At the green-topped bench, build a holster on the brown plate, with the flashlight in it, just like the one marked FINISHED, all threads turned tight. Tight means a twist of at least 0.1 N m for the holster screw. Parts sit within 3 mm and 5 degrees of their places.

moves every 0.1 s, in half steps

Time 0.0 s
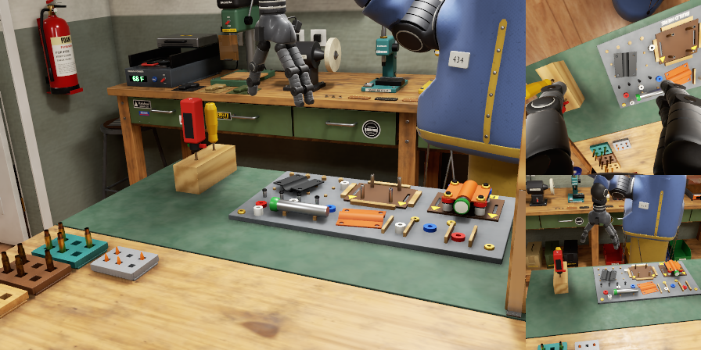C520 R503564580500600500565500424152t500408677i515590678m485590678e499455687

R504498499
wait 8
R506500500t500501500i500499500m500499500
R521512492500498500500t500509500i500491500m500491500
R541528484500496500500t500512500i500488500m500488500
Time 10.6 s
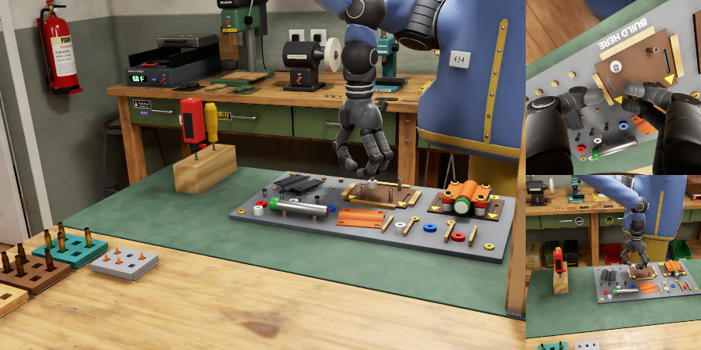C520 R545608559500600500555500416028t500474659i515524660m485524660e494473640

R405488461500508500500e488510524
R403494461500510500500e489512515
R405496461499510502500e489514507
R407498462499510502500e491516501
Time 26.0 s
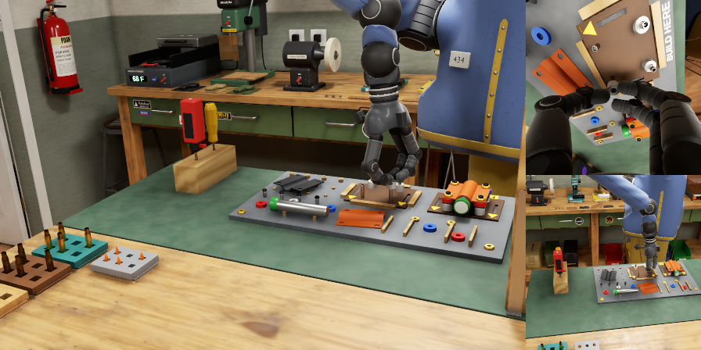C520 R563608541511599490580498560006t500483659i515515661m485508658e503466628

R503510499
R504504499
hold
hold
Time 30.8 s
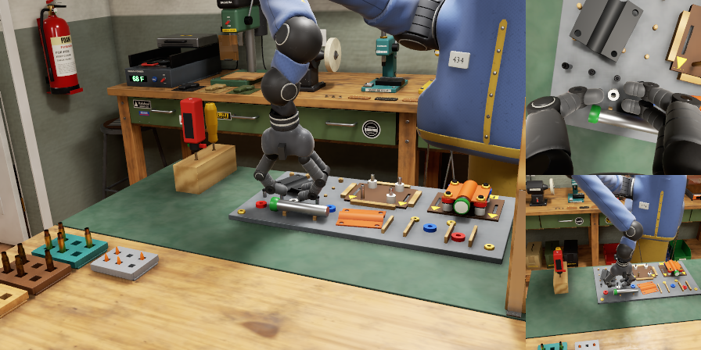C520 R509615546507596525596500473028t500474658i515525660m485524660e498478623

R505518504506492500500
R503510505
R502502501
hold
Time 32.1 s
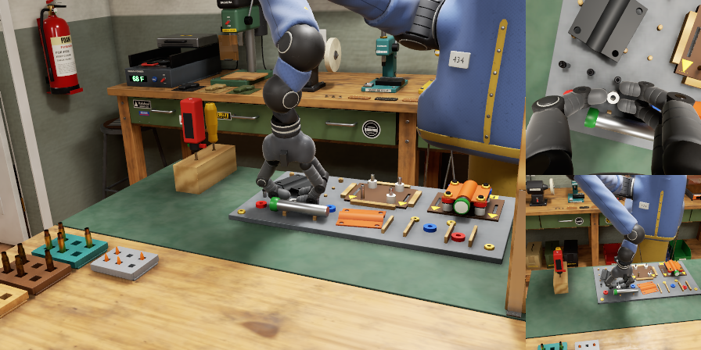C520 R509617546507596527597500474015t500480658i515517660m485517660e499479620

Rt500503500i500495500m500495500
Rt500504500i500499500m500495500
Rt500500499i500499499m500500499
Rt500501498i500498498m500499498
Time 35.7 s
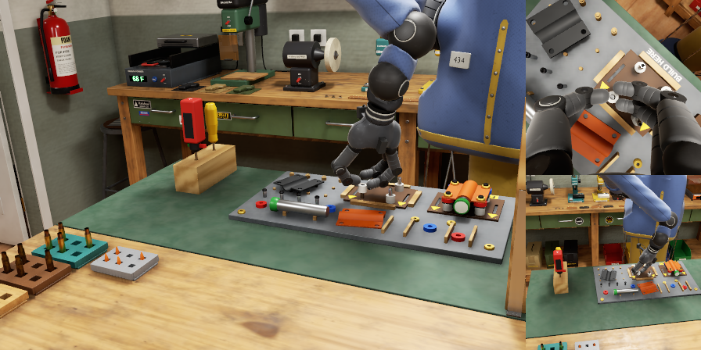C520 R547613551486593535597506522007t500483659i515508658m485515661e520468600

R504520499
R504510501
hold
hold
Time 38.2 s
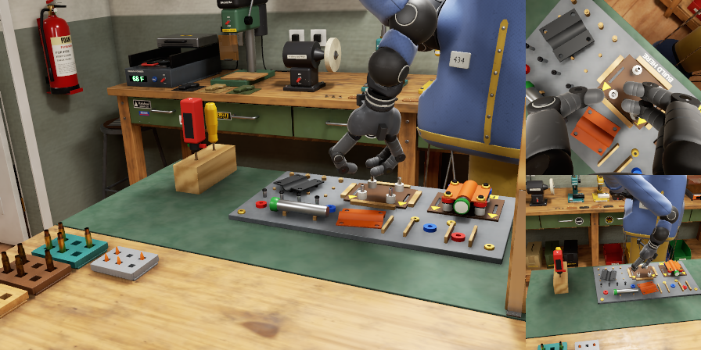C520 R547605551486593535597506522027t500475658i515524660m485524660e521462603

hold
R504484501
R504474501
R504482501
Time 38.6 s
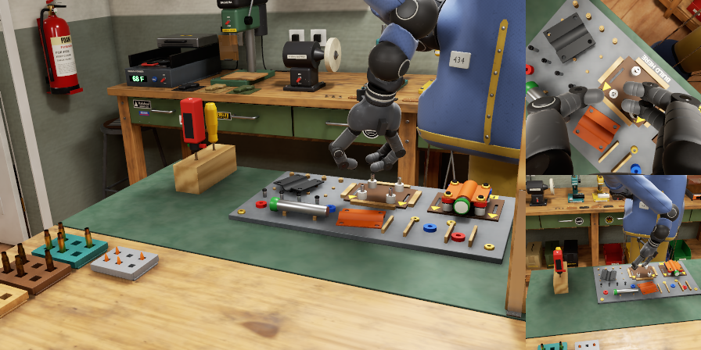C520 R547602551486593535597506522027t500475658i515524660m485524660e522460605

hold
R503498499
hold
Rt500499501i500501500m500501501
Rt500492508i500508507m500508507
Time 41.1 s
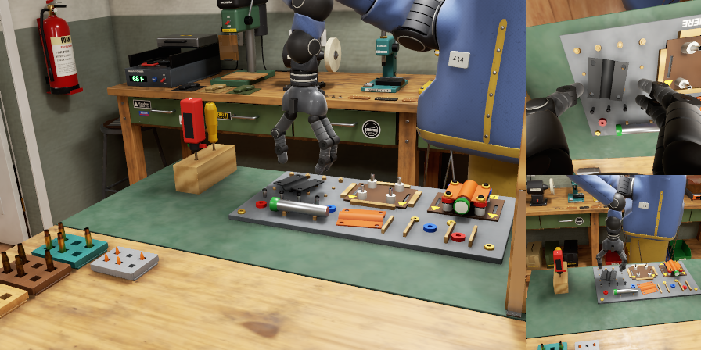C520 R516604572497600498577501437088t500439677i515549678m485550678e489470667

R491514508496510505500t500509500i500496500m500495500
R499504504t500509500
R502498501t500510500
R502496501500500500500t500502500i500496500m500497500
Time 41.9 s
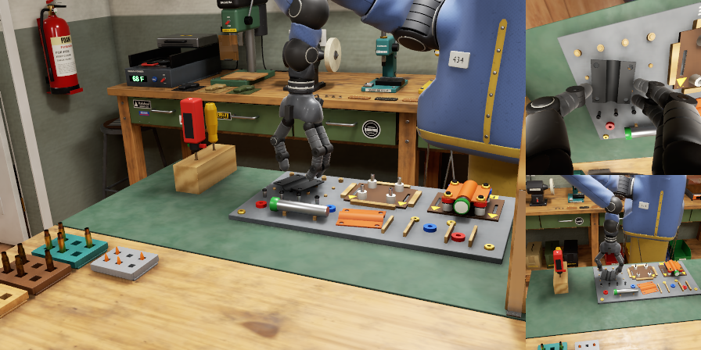C520 R514609573495600496574502433068t500453677i515543678m485544678e488474668

R502524501m500501500
R504512501t500499500
R504504501
hold
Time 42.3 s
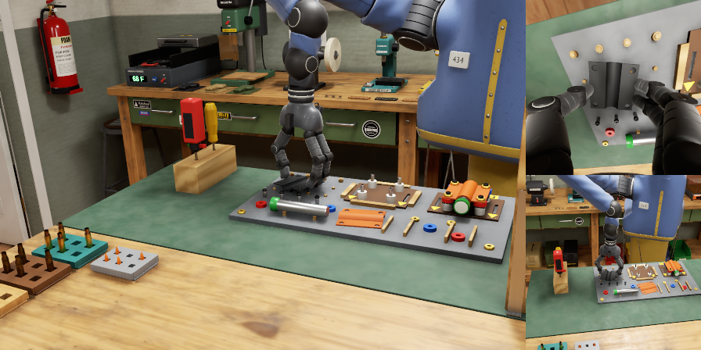C520 R514613574495600496574502433068t500454677i515544678m485545678e486476667

hold
Rt500505500i500495500m500495500
hold
Rt500505500i500495500m500495500
Rt500505500i500495500m500495500
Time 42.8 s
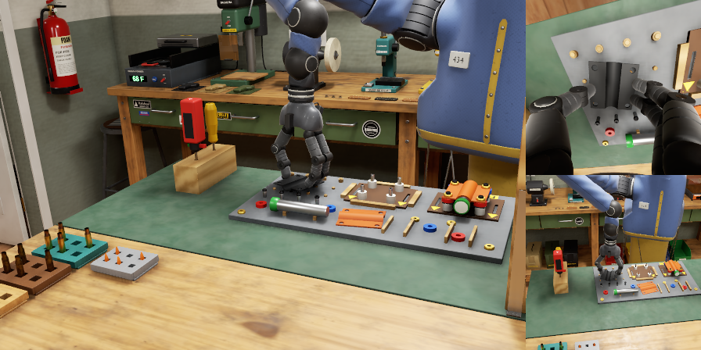C520 R514613573495600496574502433060t500459677i515541678m485541678e486476667

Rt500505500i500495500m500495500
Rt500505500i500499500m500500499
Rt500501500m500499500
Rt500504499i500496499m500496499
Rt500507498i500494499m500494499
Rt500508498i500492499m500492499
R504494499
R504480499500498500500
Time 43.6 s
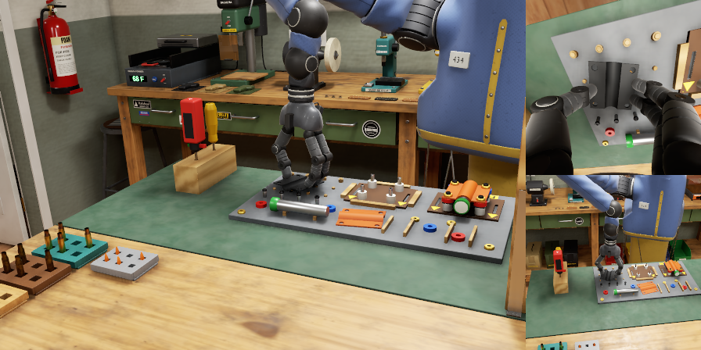C520 R514613574495600496574502433057t500461676i515540678m485540678e486476667

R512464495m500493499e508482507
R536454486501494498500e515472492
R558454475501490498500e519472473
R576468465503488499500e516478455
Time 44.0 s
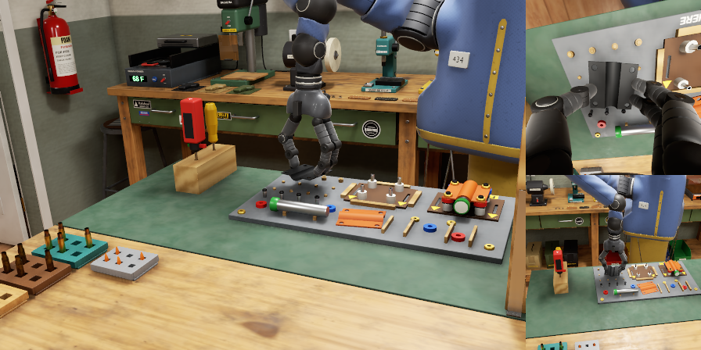C520 R521604571496600496577501437052t500464676i515537678m485538678e490470665

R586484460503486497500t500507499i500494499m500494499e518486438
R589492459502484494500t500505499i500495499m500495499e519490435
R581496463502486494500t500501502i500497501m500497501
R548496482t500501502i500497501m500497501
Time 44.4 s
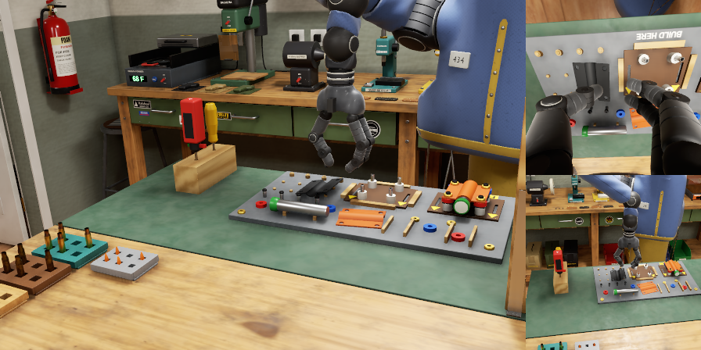C520 R539602562499600498584500445038t500471675i515531677m485531677e495466650

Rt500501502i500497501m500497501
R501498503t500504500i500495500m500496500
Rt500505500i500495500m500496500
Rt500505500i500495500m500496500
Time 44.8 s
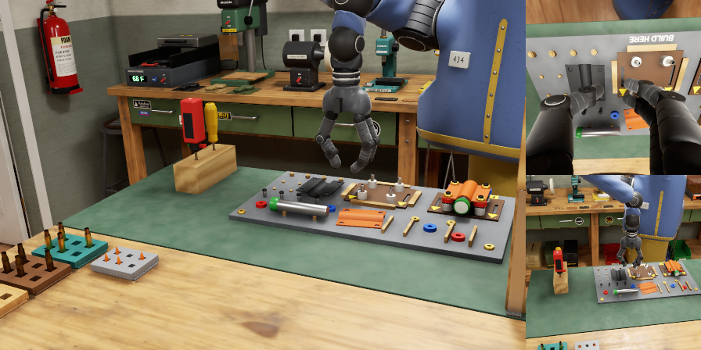C520 R540602562499600498584499446031t500473677i515526678m485527678e495467649

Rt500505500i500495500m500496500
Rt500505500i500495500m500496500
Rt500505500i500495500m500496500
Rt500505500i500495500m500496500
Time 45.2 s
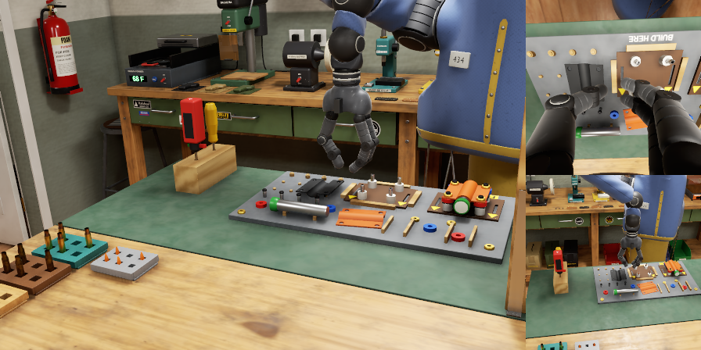C520 R541602562499600498584499446020t500480677i515521678m485523678e495467649

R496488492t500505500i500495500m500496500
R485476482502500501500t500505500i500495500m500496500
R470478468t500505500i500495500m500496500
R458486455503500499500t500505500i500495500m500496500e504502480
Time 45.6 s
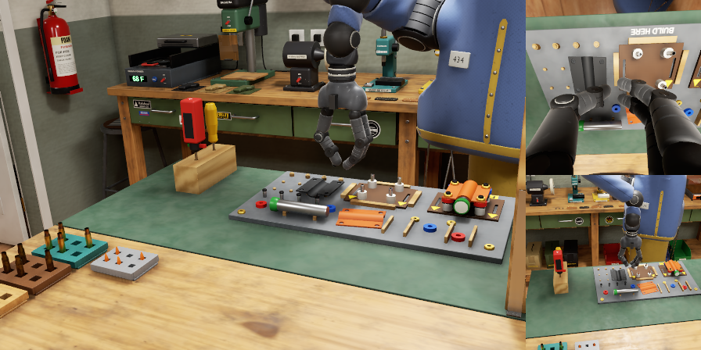C520 R537599558499600499584500446009t500486677i515515678m485518678e495466648

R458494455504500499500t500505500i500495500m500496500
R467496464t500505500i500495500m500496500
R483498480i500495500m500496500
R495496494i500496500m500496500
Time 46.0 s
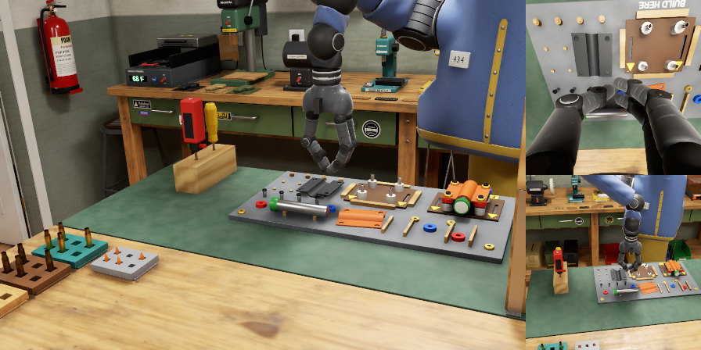C520 R529598550500600501584500446000t500491677i515509678m485514678e496466644

Rm500496500
Rm500495500
Rt500497500i500502500m500498500
R500504515t500489500i500511500m500508500
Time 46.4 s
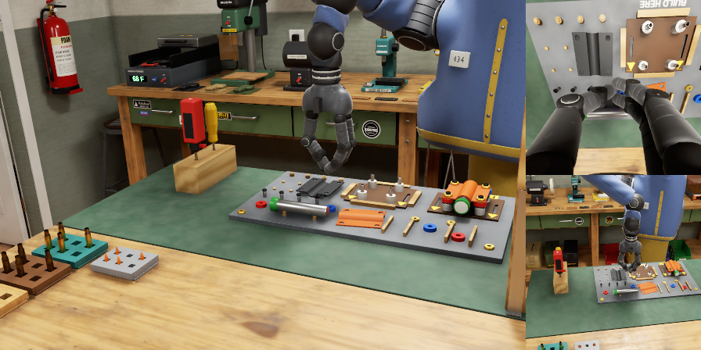C520 R529598550500600501584500446000t500491677i515507678m485509678e496466644

R497510535500498500500t500481500i500518500m500518500
R495518555498496499500t500479500i500518499m500524500
R491526568498494499500t500476500i500521500m500526500e476518562
R492528558499494497500t500479500i500523500m500521500e479518552
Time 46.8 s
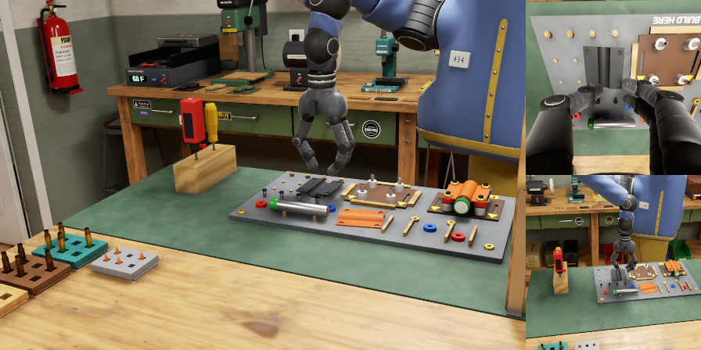C520 R527603561500600500586500448039t500468677i515527678m485532678e492469654

R498524539
R500516521500498500500m500506500
Ri500504500
hold
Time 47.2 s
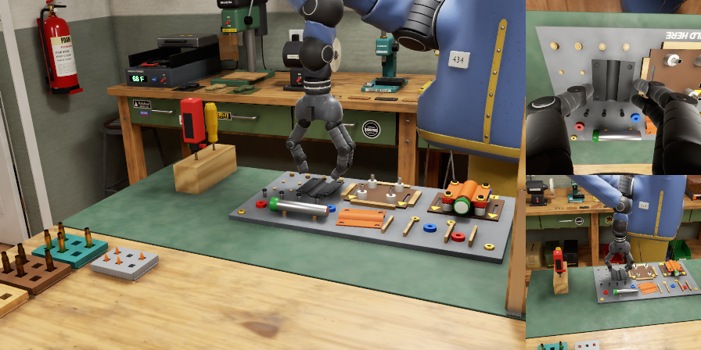C520 R526607567501600499587498450067t500454677i515544678m485544678e490471658

hold
hold
hold
R504516501502500501500
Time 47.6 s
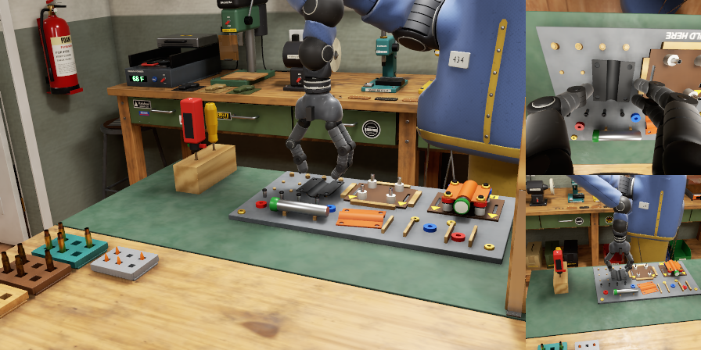C520 R526607567501600499587499450068t500454677i515544678m485544678e490471658

R504530501
R503532499
R503524499
R504510501
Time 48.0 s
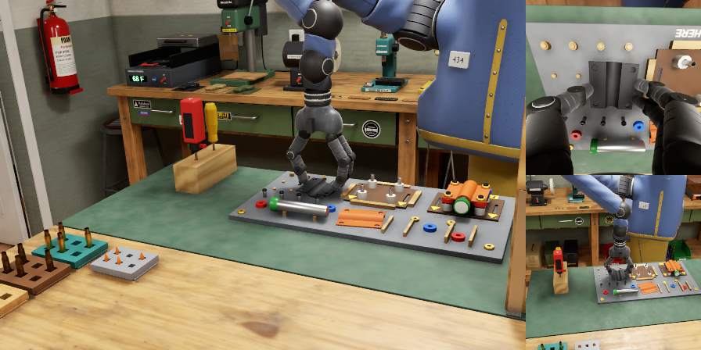C520 R526614567501600500587499450068t500454677i515544678m485544678e488475655

R504500501
hold
hold
Rt500505500i500495500m500495500
hold
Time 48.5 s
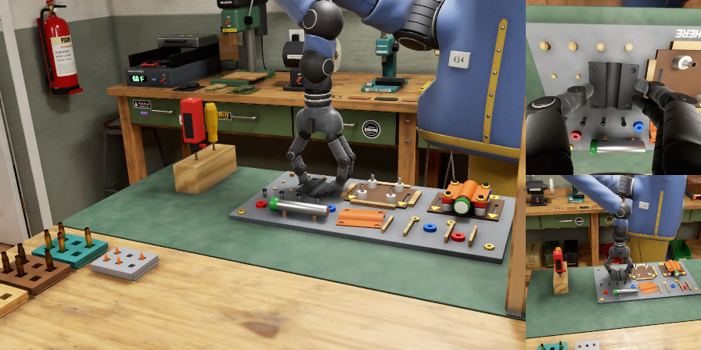C520 R526614567501600500587499450065t500455677i515543678m485543678e488475655

Rt500505500i500495500m500495500
Rt500505500i500495500m500495500
Rt500505500i500495500m500499500
Rt500505500i500499500
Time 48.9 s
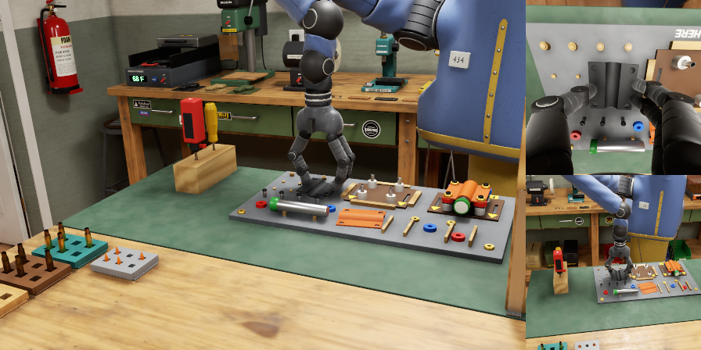C520 R526613567501600500587499450057t500461677i515540678m485540678e488475655

Rt500506500m500501500
Rt500503499i500497499m500497499
Rt500506498i500494499m500494499
Rt500508498i500492499m500492499
R504492499
R504476499e506488508
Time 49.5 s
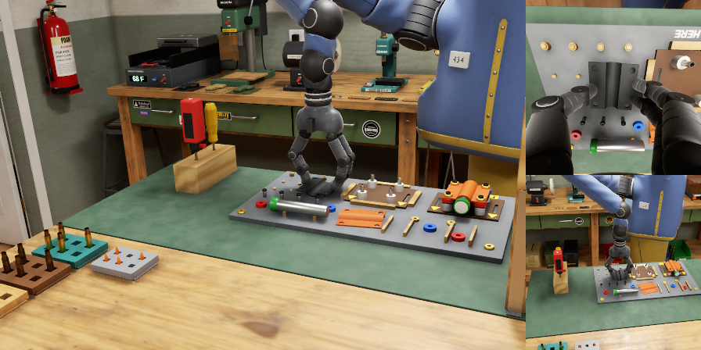C520 R526613567501600500587499450057t500461677i515540678m485540678e488475655

R514460494e510476507
R536446486e516470495
R558450476501498498500e522470476
R575464467
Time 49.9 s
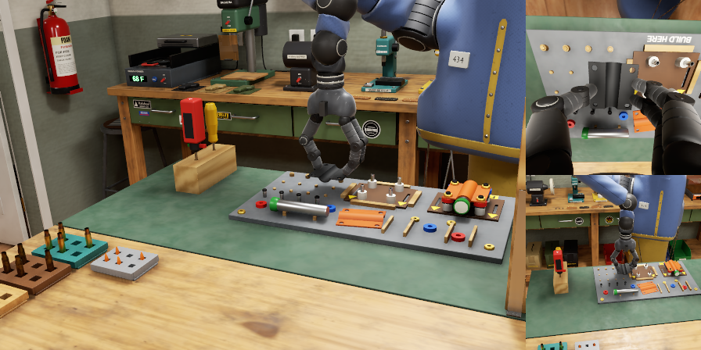C520 R535603563502600500587499451057t500461677i515540678m485540678e493468653

R585478464500496500500
R587488463500496500500
R584496466e523496436
R574504471501498498500e521498442
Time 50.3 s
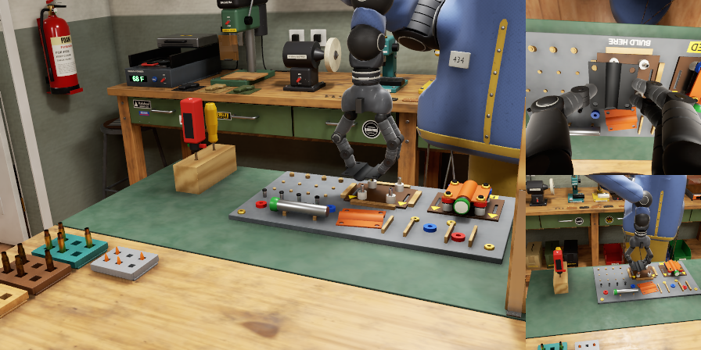C520 R553601556501600500588499453057t500461677i515540678m485540678e499465639

R555512478
R533520488498498499500
R516518495
hold
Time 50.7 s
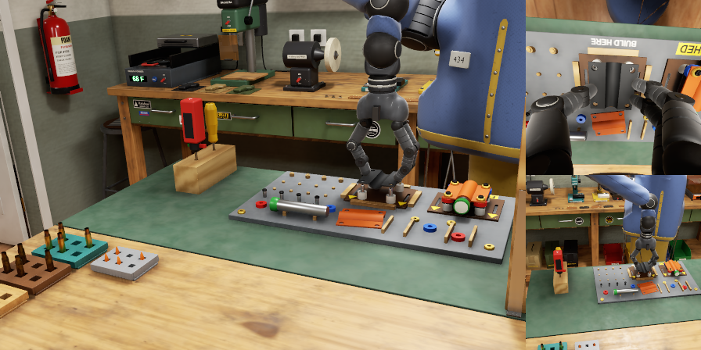C520 R559605553501600500589499453057t500461677i515540678m485540678e501467631

hold
hold
hold
R502504501
R501508503
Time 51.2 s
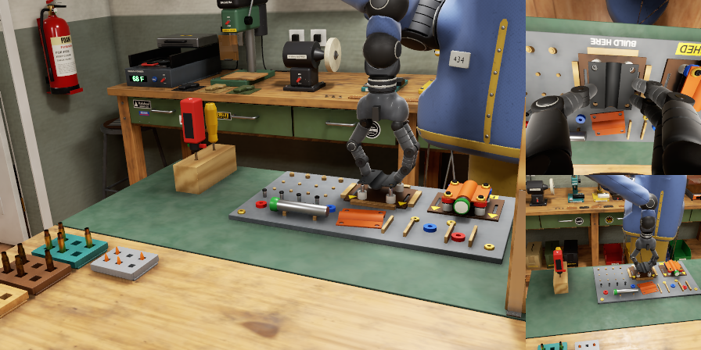C520 R559605553502600500589498454057t500461677i515540678m485540678e500467631

R504510501497498501500
R504508499
R504504501500500500500
hold
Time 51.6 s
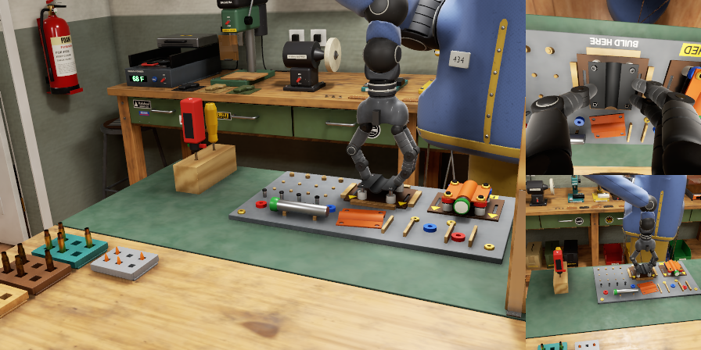C520 R559608554501600499589498454057t500461677i515540678m485540678e500469630

hold
R503504499
R503512499
R502514501
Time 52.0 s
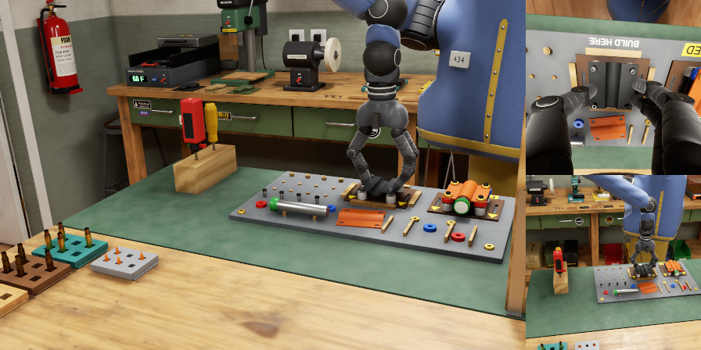C520 R559610554502600499589498454057t500461677i515540678m485540678e499470629

R504510501
hold
hold
hold
Rt500505499i500496499m500496499
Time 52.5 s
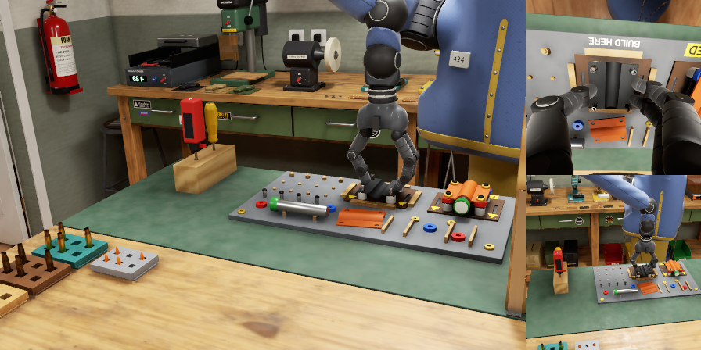C520 R559611554501600499589498454057t500460677i515540678m485540678e499471629

Rt500497500i500502500m500502500
Rt500491500i500507500m500507500
Rt500490500i500508500m500508500
Rt500490500i500506500m500506500
Rt500493500m500502500
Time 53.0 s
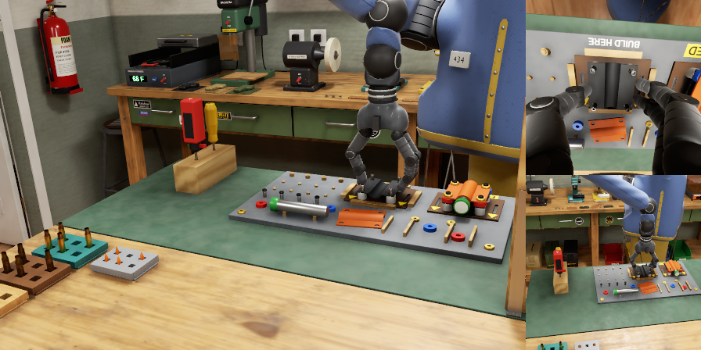C520 R559611554501600499589498454074t500451677i515547678m485547678e499471629

hold
R503496499t500500499
R503486499t500502500e505490506
R503476499t500503500
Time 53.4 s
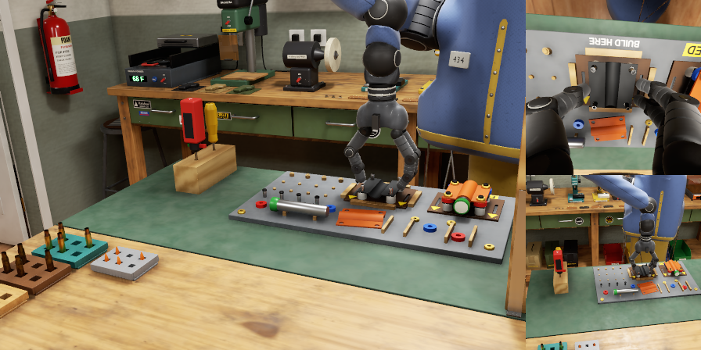C520 R559609554501600499589498454075t500450676i515547678m485547678e500470629

R504468499
R502470501
R502480501
hold
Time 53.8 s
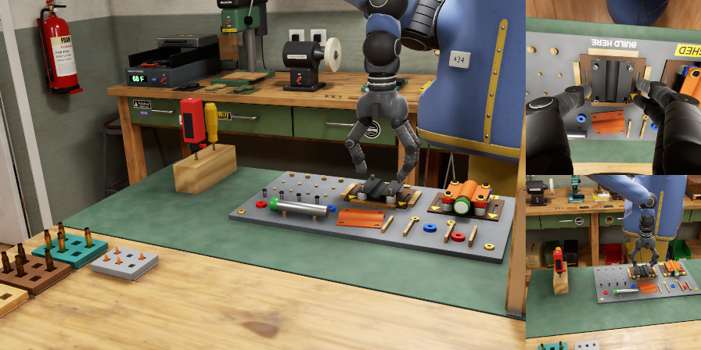C520 R559604554502600499589498454074t500451676i515547678m485547678e500467632

hold
hold
hold
Rt500494502i500506501m500506501
Rt500483504i500516503m500516503
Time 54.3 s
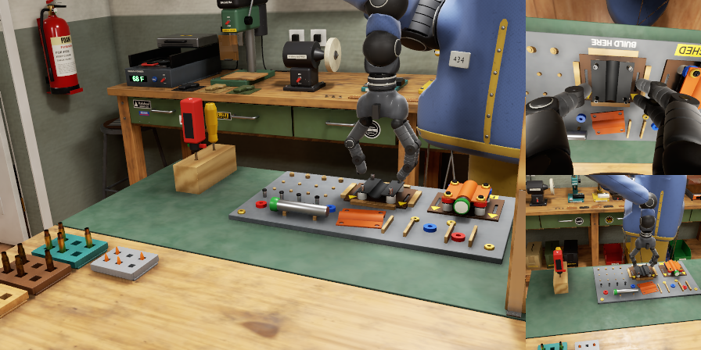C520 R559604554501600499589498454076t500450677i515549679m485548679e501467632

Rt500465502i500532502m500532502
Rt500467499i500532499m500532499
Rt500478497m500522498
Rt500489497i500514497m500515497
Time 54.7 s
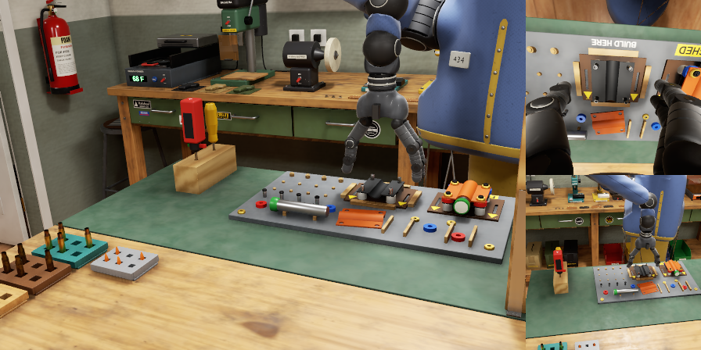C520 R559604554501600499589498454146t500414678i515583680m485582680e501467632

hold
Rt500496499
hold
R501498498t500504500i500496500m500496500
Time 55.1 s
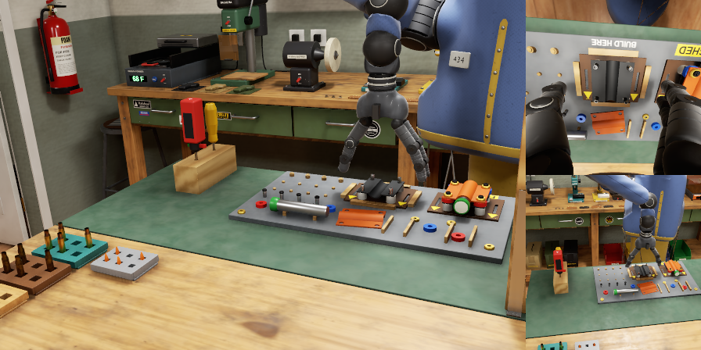C520 R559604554501600499589498454152t500408677i515590678m485591678e501467632

R486498491500498500500t500512500i500488500m500488500
R469498484502494501500t500512500i500488500m500488500
R449498475501488503500t500510499i500489499m500489499e496502507
R433496466501482503500t500508500i500489500m500489500e496500507
